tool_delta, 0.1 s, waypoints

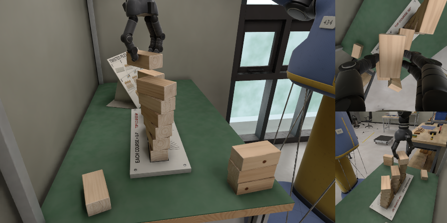R -80 128 727, 0 100 -1, 69 1 72, 55, tips 0 -39 176, 15 38 178, -15 38 178. Base. Camera 486, 0 43 90, 100 0 0

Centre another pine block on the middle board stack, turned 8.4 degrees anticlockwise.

R515539500499500495485t500514497i500488498m500488498 B500501500
